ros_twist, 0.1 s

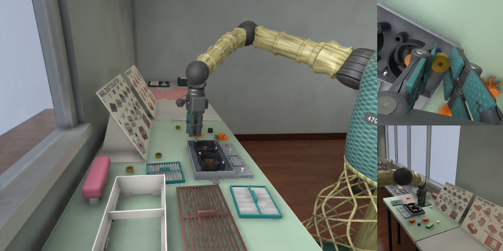R 676 -283 92, 1 1 -100, 21 -98 0, 21. Base. Camera 797 507 426, -12 -92 -36, -99 11 4

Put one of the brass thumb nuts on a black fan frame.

twist: {linear: {x: -0.040, y: -0.010, z: -0.024}, angular: {x: -0.06, y: -0.09, z: 0.95}}
gripper: {position: 0.018}
cmd_vel: {linear: {x: 0.000, y: 0.000}, angular: {z: 0.00}}
